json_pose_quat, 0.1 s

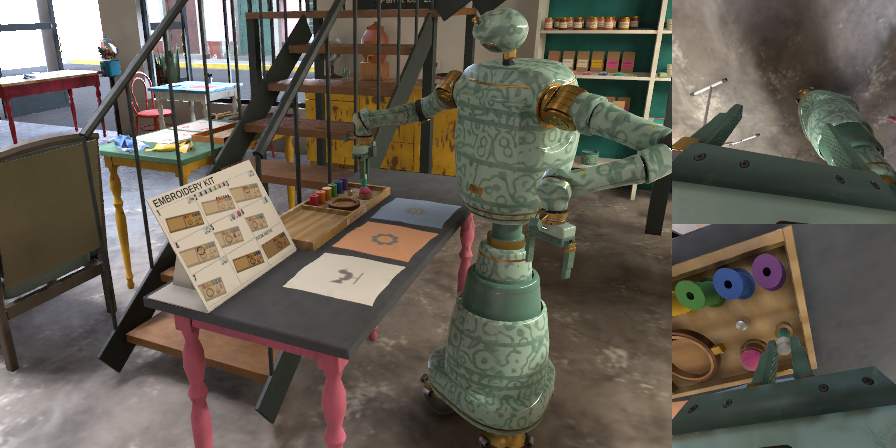R 261 -496 920, -1 -1 -100, -84 -55 1, 18. L 259 402 891, 0 0 -100, 0 -100 0, 110. Base. Camera 1385 1355 1520, -45 -83 -35, -88 48 -2
{"right": {"position": [0.261, -0.496, 0.920], "rotation": [0.006, 0.879, -0.476, -0.001], "gripper": 0.018}, "left": {"position": [0.259, 0.402, 0.891], "rotation": [0.000, -1.000, 0.000, 0.000], "gripper": 0.110}, "base": [0.000, 0.000, 0.000]}

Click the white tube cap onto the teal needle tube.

{"right": {"position": [0.261, -0.496, 0.918], "rotation": [0.005, 0.879, -0.476, 0.000], "gripper": 0.012}}
